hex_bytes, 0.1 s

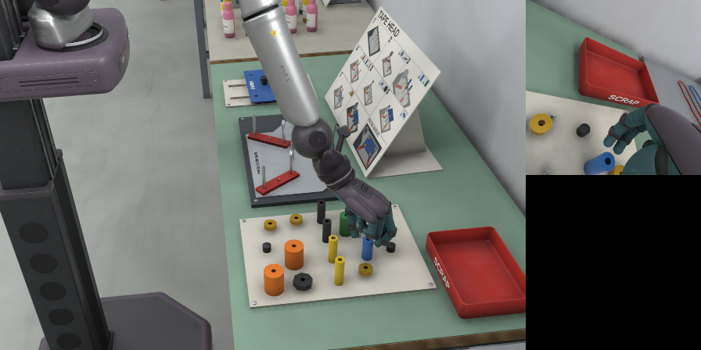R 178 788 910, 0 100 0, 91 0 -41, 32, tips 15 23 125, 24 70 126, 7 70 126, -10 40 66, -21 39 59. Base. Camera 845, -2 57 82, 100 3 0

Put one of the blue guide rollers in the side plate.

8007FE829800800800D768008008008007ED8018007EE801800800800800800800800800800
